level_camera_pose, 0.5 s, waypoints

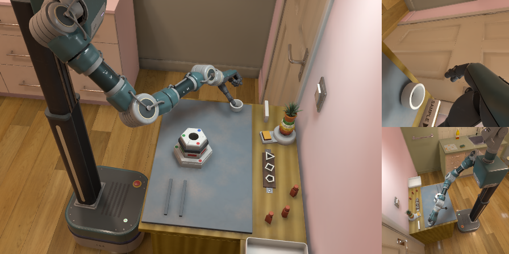R 208 1076 1141, 64 75 -17, 25 0 97, 96, tips 15 -12 123, 24 106 124, 7 107 125, -10 40 66, -21 39 59. Base. Camera 1178, 2 75 66, 100 -2 0
R552769535564575483525500597096t500500500i500500500m500500500r500500500l500500500 B500500500

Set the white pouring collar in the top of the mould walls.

R553777536565574483525500597096t500499500i500501500r500500499l499500499 B500501500
